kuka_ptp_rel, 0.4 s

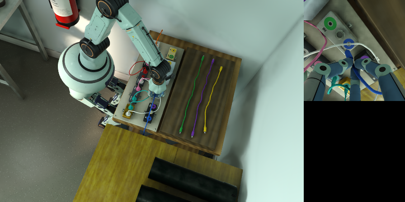R joints 19 3 121 5 46 48, 346 -117 894, 1 0 -100, 34 -94 0, 5, tips 0 -12 147, 7 5 147, -8 6 148. Torso joints 158. Base. Camera 436 -778 2196, -7 43 -90, 95 31 8

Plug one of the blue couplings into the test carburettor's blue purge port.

PTP_REL {A1 0.21, A2 0.76, A3 -0.65, A4 0.06, A5 -0.08, A6 -0.26}
GRIP(1.0)
